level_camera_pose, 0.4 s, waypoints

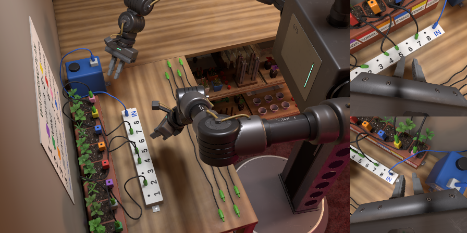R -243 1016 984, -38 82 -42, -85 -14 51, 19. L -80 1081 758, -56 82 15, 43 13 89, 19. Camera 1196, -1 79 61, 100 1 0
R439754496462582458415486551019 L480770439444582515543513589019

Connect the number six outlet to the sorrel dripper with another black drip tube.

R460757507476596487406480527019 L501764419472596498564521574019
